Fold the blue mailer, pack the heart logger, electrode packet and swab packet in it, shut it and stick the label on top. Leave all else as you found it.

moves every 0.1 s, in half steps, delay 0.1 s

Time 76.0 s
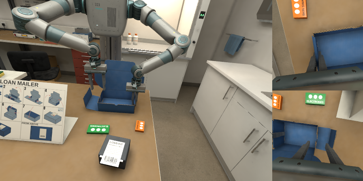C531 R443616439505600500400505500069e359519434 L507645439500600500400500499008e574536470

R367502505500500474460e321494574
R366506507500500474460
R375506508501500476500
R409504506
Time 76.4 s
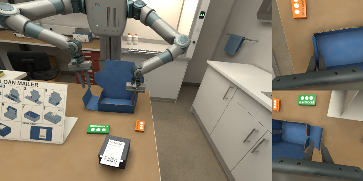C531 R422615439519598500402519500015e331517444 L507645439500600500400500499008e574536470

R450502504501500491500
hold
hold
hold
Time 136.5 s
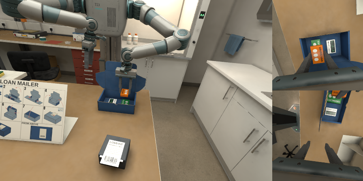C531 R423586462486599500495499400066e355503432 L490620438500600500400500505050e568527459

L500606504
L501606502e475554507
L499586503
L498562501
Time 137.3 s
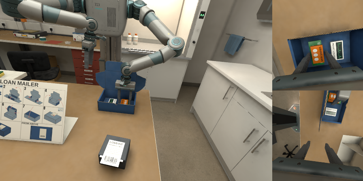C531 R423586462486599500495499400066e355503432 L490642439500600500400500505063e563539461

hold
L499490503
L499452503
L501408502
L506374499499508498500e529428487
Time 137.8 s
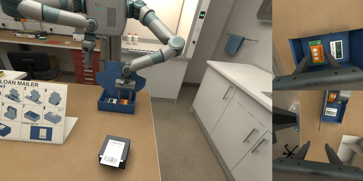C531 R423586462486599500495499400066e355503432 L490639439500600500400500505063e563538461

L520360500501520497500e534412488
L548358495503548497500e547396497
L577360493506576493500e559386512
L598362491508596492500e563384525
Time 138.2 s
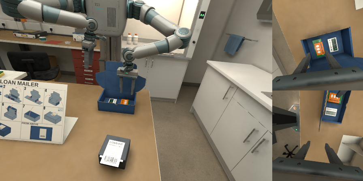C531 R423586462486599500495499400066e355503432 L494617438501600500402501521063e569525460

L606364489507606491500e566384537
L609366490509610490500
L603372497509612490500
L582394528509612490500
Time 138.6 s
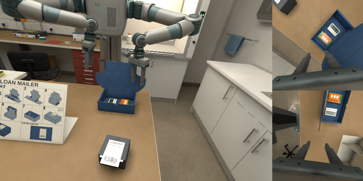C531 R423586462486599500495499400066e355503432 L512595436507600501431504572063e581506466

L554428566507612491500
L518472610507604491500e531480537
L492504629505588491500e511500515
L484514605506558493500e503510501
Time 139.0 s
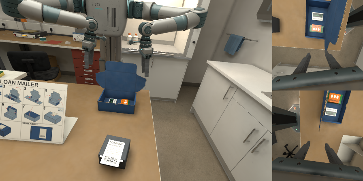C531 R423586462486599500495499400066e355503432 L520584450512599498492503600063e590497476

L487510560503530497500e496508495
Le497508497
hold
hold
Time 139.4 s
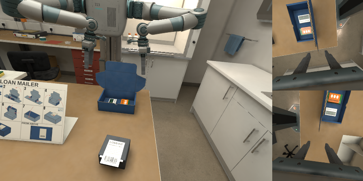C531 R423586462486599500495499400066e355503432 L518586457514599498505502600063e589498475

hold
hold
R527506502 L501530502502500499500
R558516497 L504562500502500499476
R583522495 L511584500
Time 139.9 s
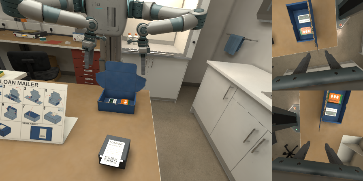C531 R424586462486599500495499400066e356503432 L518587457514599498505501600063e589499475

R587526495500500500473 L513580499e495538498
R571536498 L509554501
R546548500
R518556501 L496506502
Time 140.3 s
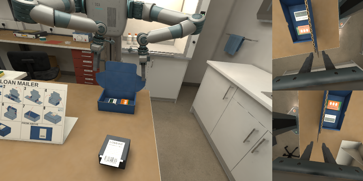C531 R437591461485599500495500400039e370508430 L521600456514599499505500600039e589505475

R501558502
R496542502
R496524502499500498460 L499500503500500500460
hold
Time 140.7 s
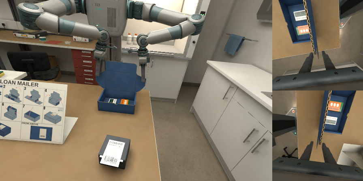C531 R439600461485599500495499400039e372515431 L520601456514599499505501600039e589506475

hold
hold
hold
hold
R499498498500494500500 L497498499500506500500
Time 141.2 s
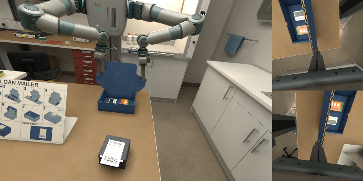C531 R440601461486599500495499400002e372516431 L520601457514599499505500600002e589506475

R499498487500470500500e503482497 L495498487500532500500
R502498473502438499500e507470495 L491498473502562499500
R510498461502404499500e512460493 L484498461500594500500
R517500454502382499500e514456492 L475498456500616500500
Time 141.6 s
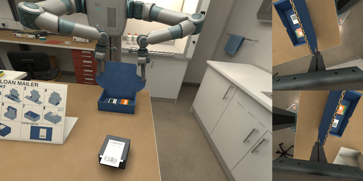C531 R440601457486599497522500403002e373512430 L520601453513599496532500595002e588504474

R528500453501370497500e521454493 L464498457500630500500
R535502455503368497500e519454494 L456500458503634501500
R543504458507368495500 L449502463508632503500
R546508461512374493500 L446506466513628505500
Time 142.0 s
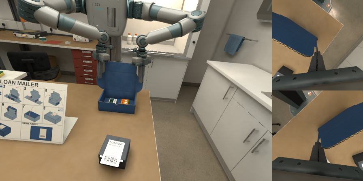C531 R444601450491599491576501435002e375506429 L515601446508599491582499557002e586501471

R543514464521388489500e501466497 L449512467521612508500
R539520464529404486500 L454518468528596510500
R528530460539428485500 L465528463541572509500
R516540452553454486500 L476538454553548508500
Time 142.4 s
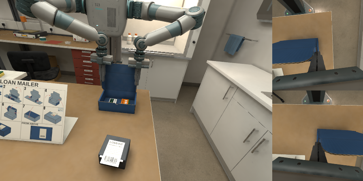C531 R451603444499600502600501492002e376500429 L507603441500600502600500498002e580497464

R507550449563476489500 L485548450562526504500
R500556450564492492500 L490552452564510501500
R497556458560498494500 L495552457562502497500
R495554467556502498500 L497550467554498494500
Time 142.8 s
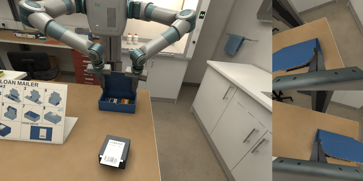C531 R452611435502593537600495506002e375512430 L505611433500593538599506484002e566502452

R493550479550504500500 L497546477549496492500
R493542488541506500500 L496538486540496492500
R496526495526504500500 L497522493
hold
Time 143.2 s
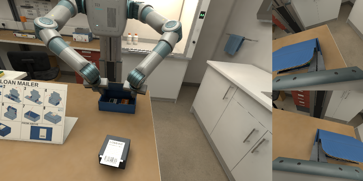C531 R452619431504577564600494501002e387530434 L505619428502577564599507489002e545518442

hold
hold
hold
R497500503500502500528
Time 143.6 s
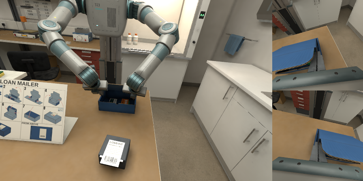C531 R452619431504577564600493501002e387531435 L505620428502576565599507489002e544519442

hold
hold
L499498503500500500500
R496496502
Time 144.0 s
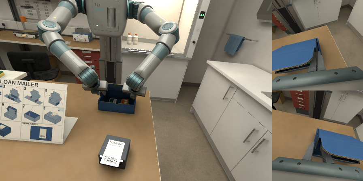C531 R452620431505576564600493500030e387531435 L505620428502577564599506489002e545519442

R487474486
R474450470
R438438477494500501500
R409442500488500503500
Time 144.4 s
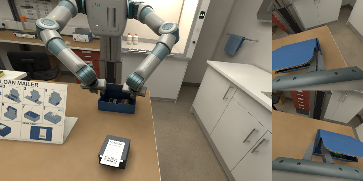C531 R449615428505577564600493500030e386529434 L505620428502577564599506489002e545519442

R416450523474502505500
R448454537461504506500e391416494
R483454542450506506500e423406494
R502454545446508506500e449400493
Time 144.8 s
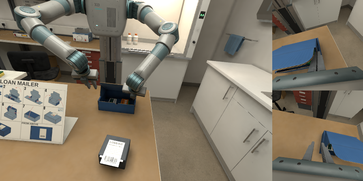C531 R438607430503586551600496500030e367518432 L505620428502577564599506489002e545519442

R526454545438508507500e487400490
R549454549431508508500e539400485
R581470542437506505500e592424480
R606496529453504503470 L499498503500500500528e486500493
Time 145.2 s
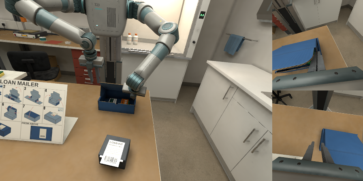C531 R442600437500599516600500496030e363501430 L505620428502577564599506489002e545519442

R598528515474502500500
R565554505
R529556501496500500500 L506480489
R505538502 L518454471
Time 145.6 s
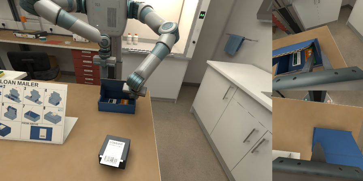C531 R457605440499600501600501495000e381498429 L506620428502577564599506489030e544518442

L547442456493498499500
L583450456480496500470
L585478435451492497500
L556508402417488494500
